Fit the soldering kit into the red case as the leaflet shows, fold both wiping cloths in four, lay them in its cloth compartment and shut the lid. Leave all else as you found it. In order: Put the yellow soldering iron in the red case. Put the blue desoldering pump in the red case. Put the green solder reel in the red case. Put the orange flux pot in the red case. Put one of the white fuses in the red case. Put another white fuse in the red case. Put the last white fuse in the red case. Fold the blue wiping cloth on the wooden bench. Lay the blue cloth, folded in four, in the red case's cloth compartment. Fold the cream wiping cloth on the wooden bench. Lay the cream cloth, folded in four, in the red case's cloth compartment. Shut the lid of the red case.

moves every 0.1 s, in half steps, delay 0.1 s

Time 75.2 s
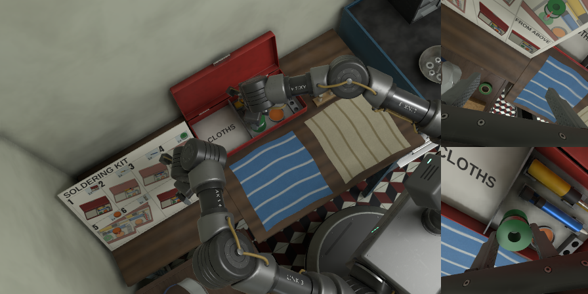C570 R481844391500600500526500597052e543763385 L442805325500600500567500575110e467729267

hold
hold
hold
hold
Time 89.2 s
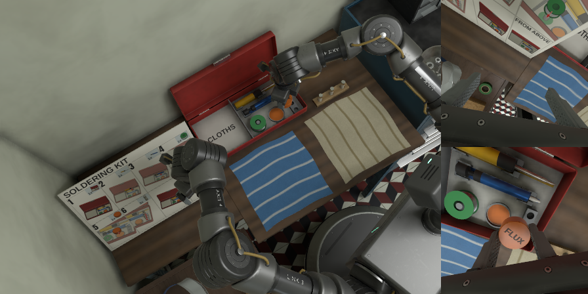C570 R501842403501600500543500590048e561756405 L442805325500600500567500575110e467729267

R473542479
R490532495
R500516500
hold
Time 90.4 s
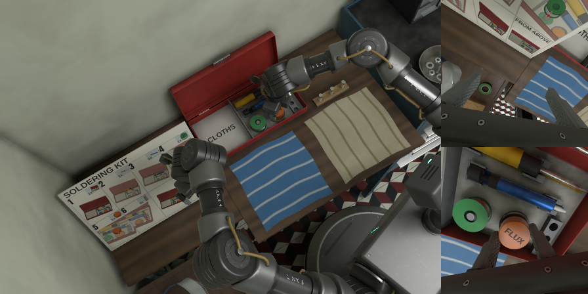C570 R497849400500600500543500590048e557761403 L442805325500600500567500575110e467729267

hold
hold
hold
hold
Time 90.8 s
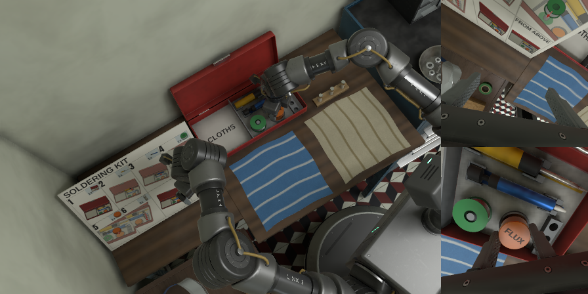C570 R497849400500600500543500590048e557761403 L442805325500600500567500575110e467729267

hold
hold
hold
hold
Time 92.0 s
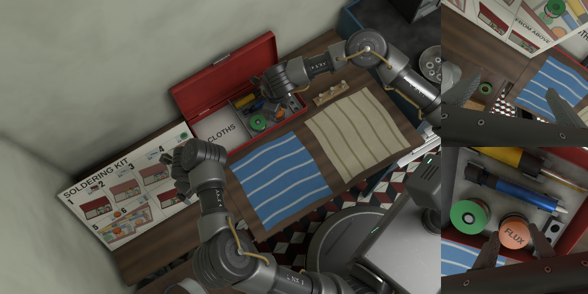C570 R497851400500600500543500590048e556762403 L442805325500600500567500575110e467729267

R501510499
R501510499
hold
hold
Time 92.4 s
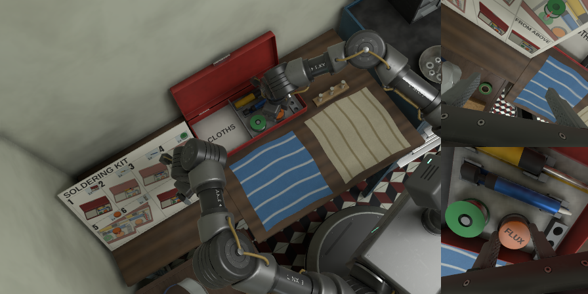C570 R497853400500600500543500590048e556764404 L442805325500600500567500575110e467729267

hold
hold
hold
hold
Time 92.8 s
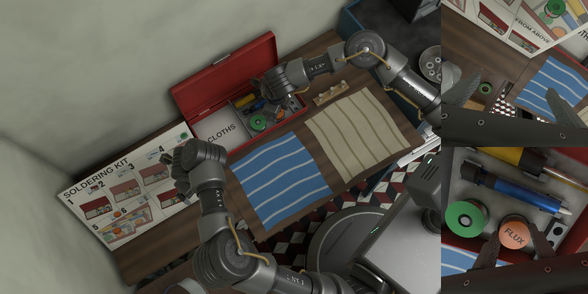C570 R497853400500600500543500590048e556764404 L442805325500600500567500575110e467729267

hold
hold
hold
hold
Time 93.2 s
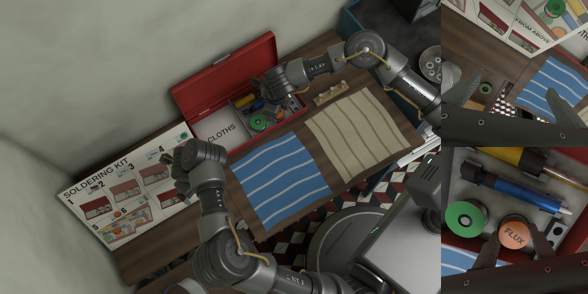C570 R497853400500600500543500590048e556764404 L442805325500600500567500575110e467729267

hold
hold
R501500501500500500510
R500500500500500500507
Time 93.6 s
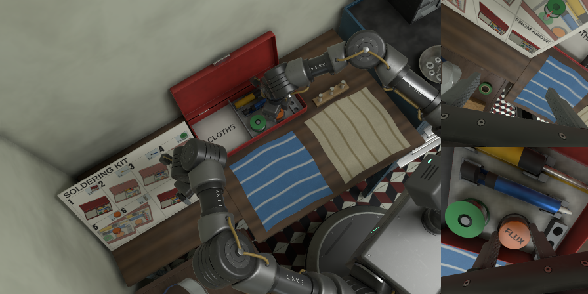C570 R497853400500600500543500590048e556764404 L442805325500600500567500575110e467729267

R500500500
hold
hold
hold
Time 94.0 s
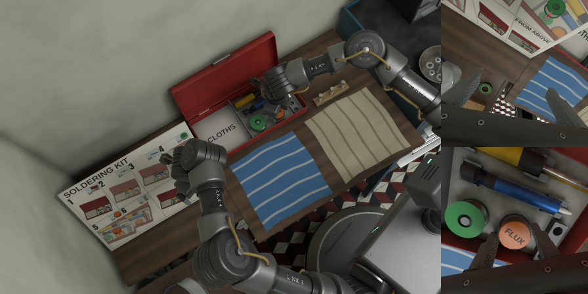C570 R497853400500600500543500590055e556764404 L442805325500600500567500575110e467729267

hold
hold
hold
hold
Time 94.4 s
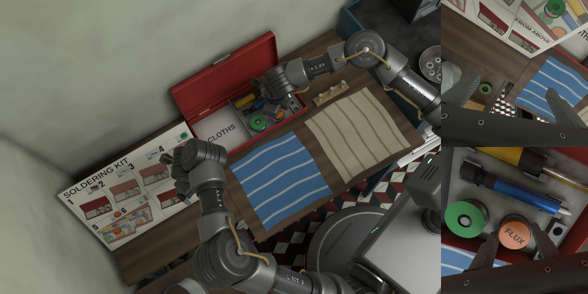C570 R497853400500600500543500590055e556764404 L442805325500600500567500575110e467729267

hold
hold
hold
hold
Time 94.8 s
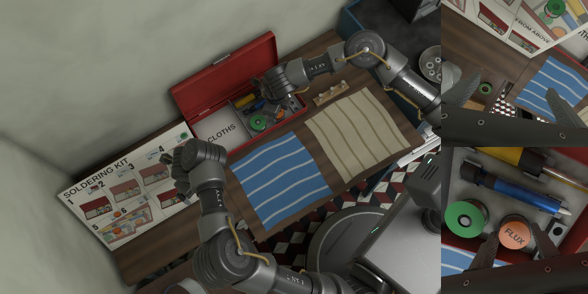C570 R497853400500600500543500590055e556764404 L442805325500600500567500575110e467729267

hold
hold
hold
R500490500
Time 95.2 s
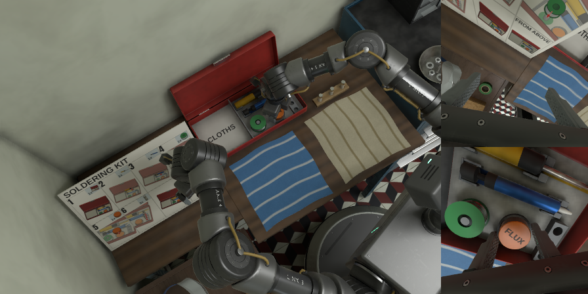C570 R497853400500600500543500590055e556764404 L442805325500600500567500575110e467729267

R504476502500502500496
R520460504500508500500
R541450509500518500487
R568458519500530500500
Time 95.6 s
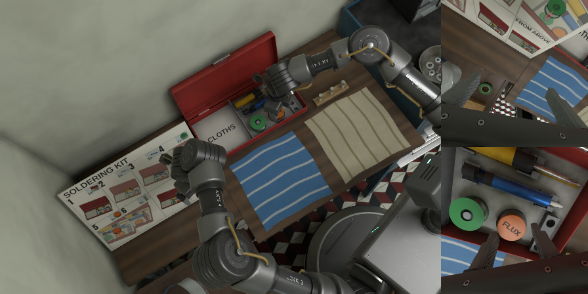C570 R500847401500600500547500588047e558760405 L442805325500600500567500575110e467729267

R592474528500542500492e583466557
R606488532500548500500
R606496529499548499493e592484555
R594500524499544499500e582492544
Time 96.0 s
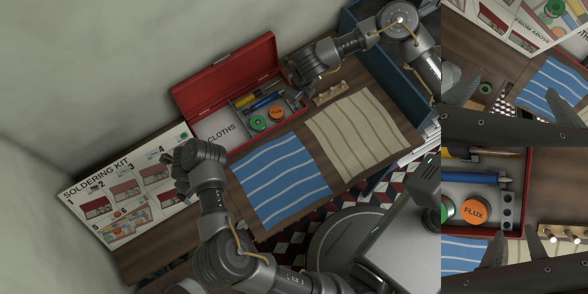C570 R523842408500600500575500566027e580753419 L442805325500600500567500575110e467729267

R577500520500536500500
R553500514500524500500
R532500509500514497500
R515500502500506497500
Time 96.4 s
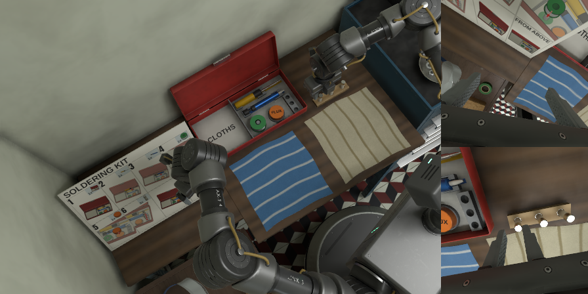C570 R535842411500600500587500550027e591753425 L442805325500600500567500575110e467729267

hold
hold
R500500500
hold
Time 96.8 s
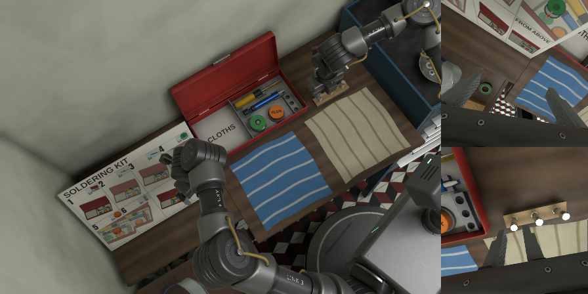C570 R535842411500600500587500549027e592753425 L442805325500600500567500575110e467729267

hold
hold
hold
hold
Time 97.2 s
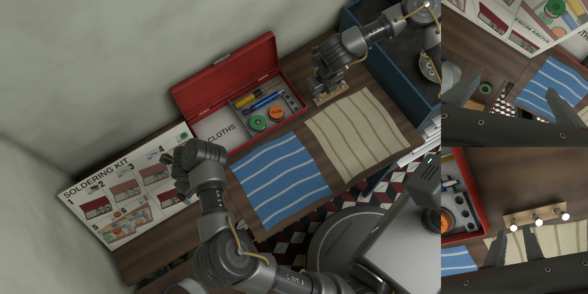C570 R535842411500600500587500549027e592753425 L442805325500600500567500575110e467729267

hold
hold
hold
hold
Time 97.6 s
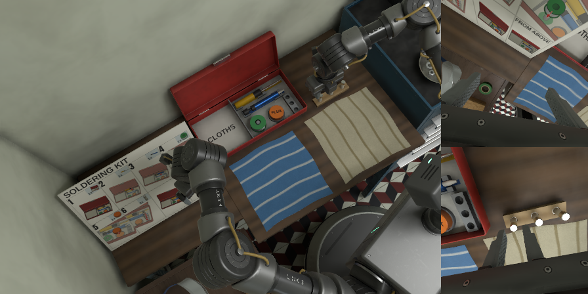C570 R535842411500600500587500550027e592753425 L442805325500600500567500575110e467729267

hold
hold
hold
hold
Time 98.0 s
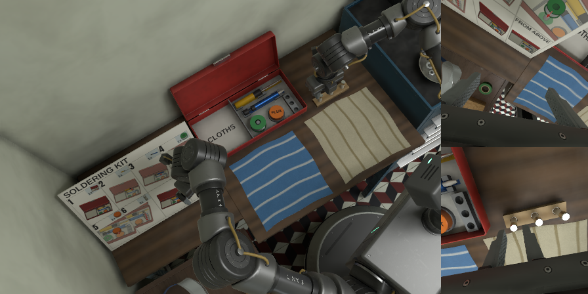C570 R535842411500600500587500550027e592753425 L442805325500600500567500575110e467729267

hold
hold
hold
hold
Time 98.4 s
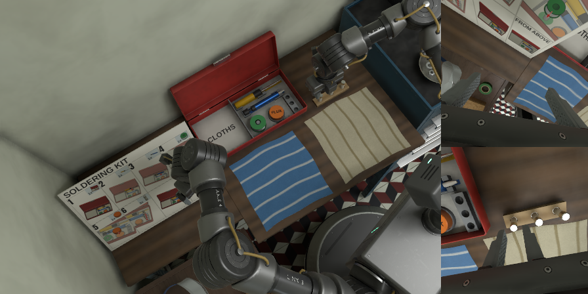C570 R535842411500600500587500550027e592753425 L442805325500600500567500575110e467729267

hold
hold
hold
hold
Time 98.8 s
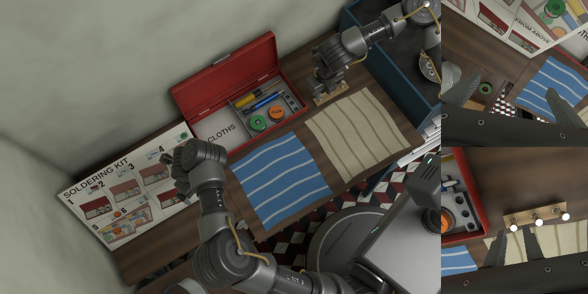C570 R535842411500600500587500550027e592753425 L442805325500600500567500575110e467729267

hold
hold
hold
hold
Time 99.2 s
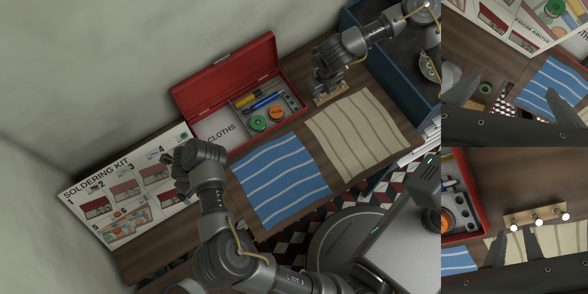C570 R535842411500600500587500550027e592753425 L442805325500600500567500575110e467729267

hold
hold
hold
R499508501
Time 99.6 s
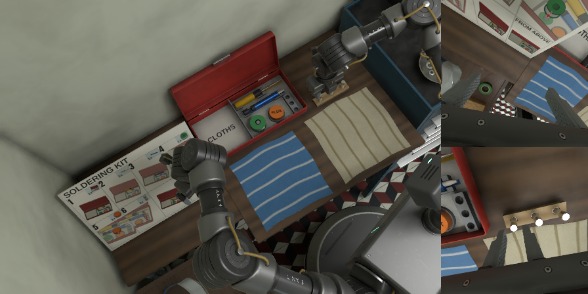C570 R535842411500600500587500550027e592753425 L442805325500600500567500575110e467729267

R499516501
R499524501
R500528503
R501526501
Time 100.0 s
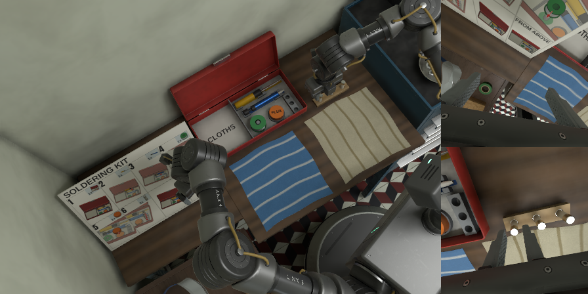C570 R535847411500600500587499550027e590756426 L442805325500600500567500575110e467729267

R500520500
R499510499
hold
hold
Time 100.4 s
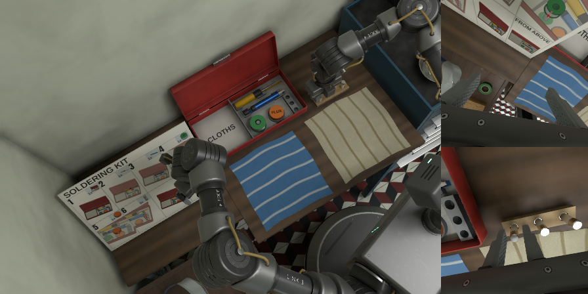C570 R535849411500600500587499549027e590758426 L442805325500600500567500575110e467729267

R500498500499502501481
hold
R501500501500500500500
hold
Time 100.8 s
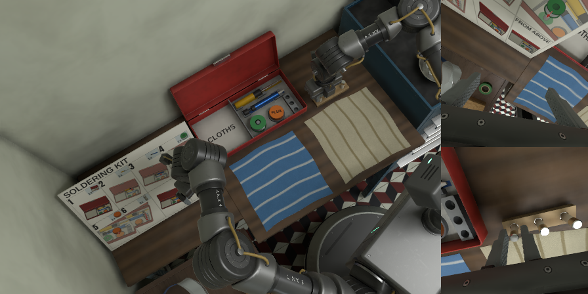C570 R535849411500600500587500549013e590758426 L442805325500600500567500575110e467729267

hold
hold
R500500500500500500495
R500500500500500500504
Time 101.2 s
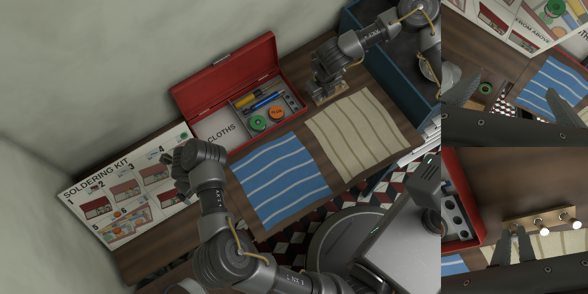C570 R535849411500600500587500549013e590758426 L442805325500600500567500575110e467729267

hold
hold
hold
hold
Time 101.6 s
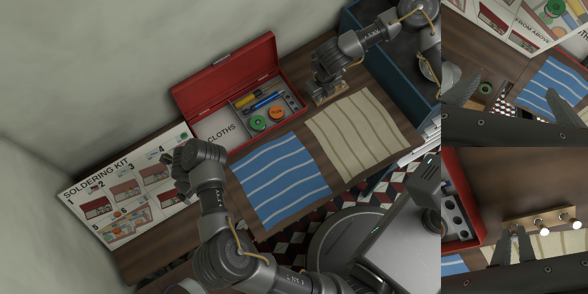C570 R535849411500600500587500549013e590758426 L442805325500600500567500575110e467729267

hold
hold
hold
hold
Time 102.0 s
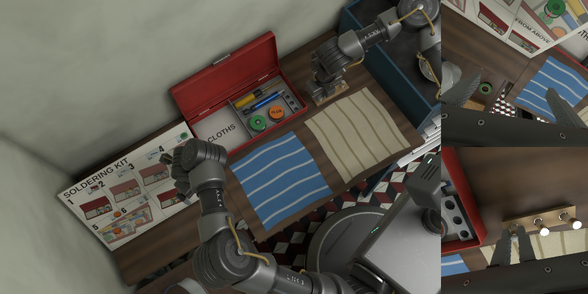C570 R535849411500600500587500549013e590758426 L442805325500600500567500575110e467729267

hold
hold
hold
hold
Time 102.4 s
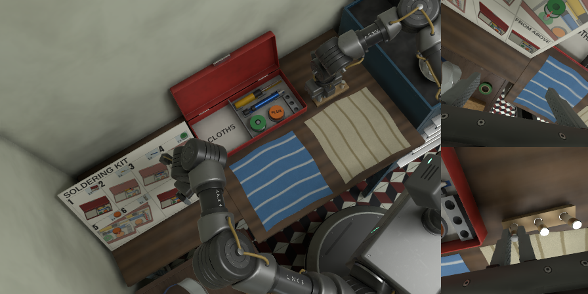C570 R535849411500600500587500549013e590758426 L442805325500600500567500575110e467729267

hold
hold
hold
hold
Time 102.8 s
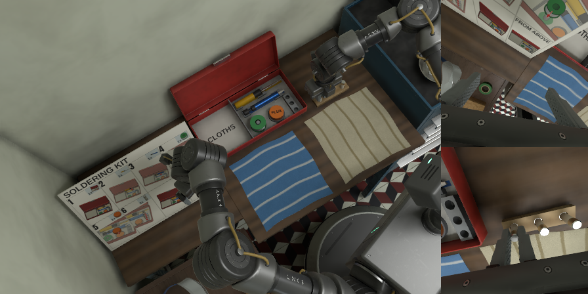C570 R535849411500600500587500549013e590758426 L442805325500600500567500575110e467729267

hold
hold
R500490500
R499478499
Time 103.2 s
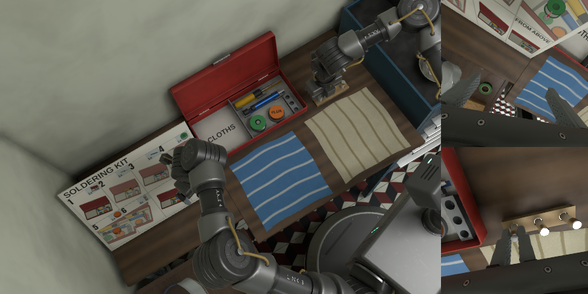C570 R535849411500600500587500549013e590758426 L442805325500600500567500575110e467729267

R497458497
R489440494e500454482
R467434487e477438462
R445440477e455446452
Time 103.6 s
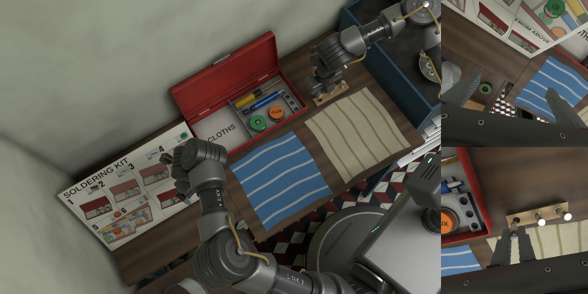C570 R533839411500600500587500549013e591753424 L442805325500600500567500575110e467729267

R427468469e435476454
R420498467e425502457
R436530474
R460546485
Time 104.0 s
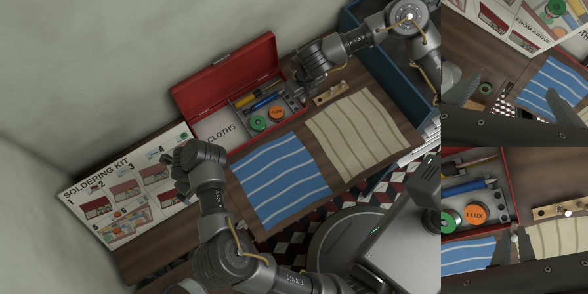C570 R517836403501600500587499549013e575748413 L442805325500600500567500575110e467729267

R482542495
R496528498
R501512499
R501504499
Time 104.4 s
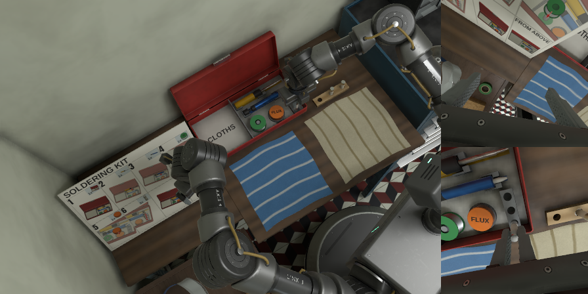C570 R514842403500600500587500549013e572752413 L442805325500600500567500575110e467729267

hold
hold
hold
hold
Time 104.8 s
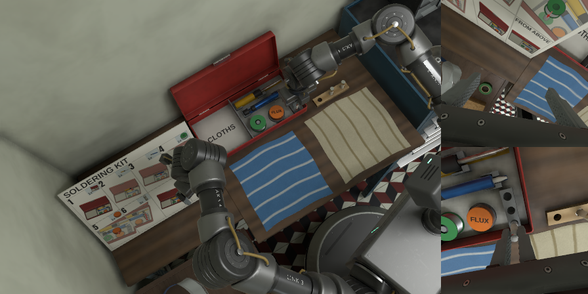C570 R514842403500600500587500549013e572752413 L442805325500600500567500575110e467729267

hold
hold
hold
hold
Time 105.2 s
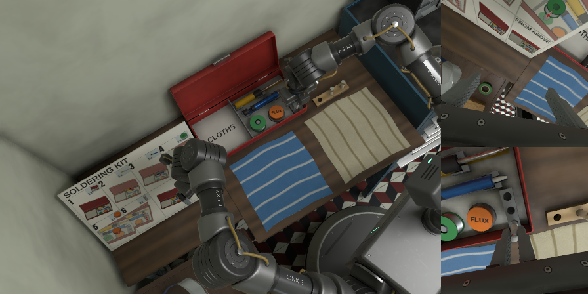C570 R514842403500600500587500549013e572752413 L442805325500600500567500575110e467729267

hold
hold
hold
hold
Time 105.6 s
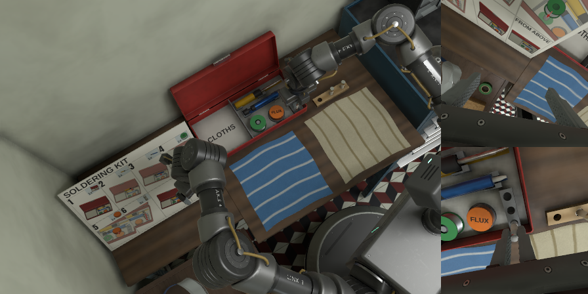C570 R514842403500600500587500549013e572752413 L442805325500600500567500575110e467729267

hold
hold
hold
hold
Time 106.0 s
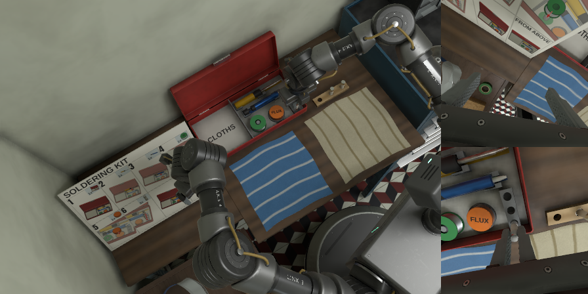C570 R514842403500600500587500549013e572752413 L442805325500600500567500575110e467729267

hold
hold
R500500500
R500504500
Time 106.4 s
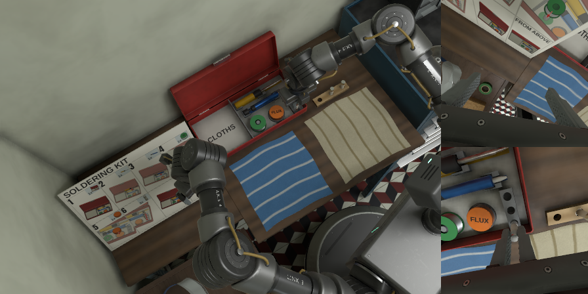C570 R514842403500600500587500549013e572752413 L442805325500600500567500575110e467729267

R500510500
R500512500
R500512500
R500512500
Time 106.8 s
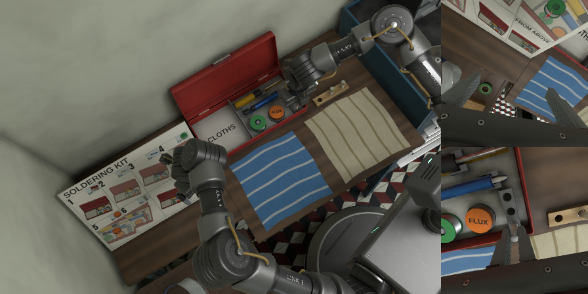C570 R514845403500600500587500549013e571754414 L442805325500600500567500575110e467729267

R500512500
R500510500
R500510500
R500508500
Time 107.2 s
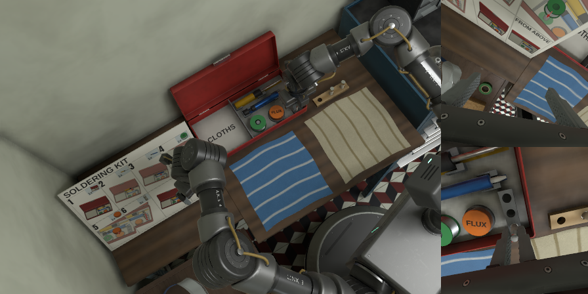C570 R514847403500600500587500549013e571755414 L442805325500600500567500575110e467729267

hold
hold
hold
hold
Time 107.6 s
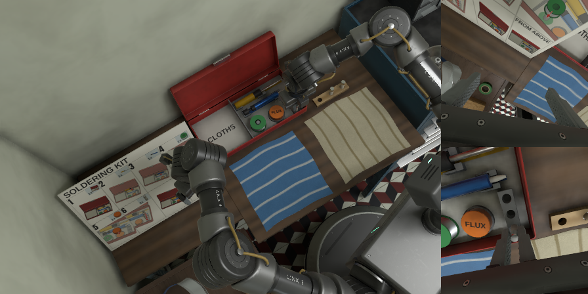C570 R514848403500600500587500549013e571756414 L442805325500600500567500575110e467729267

hold
hold
hold
hold
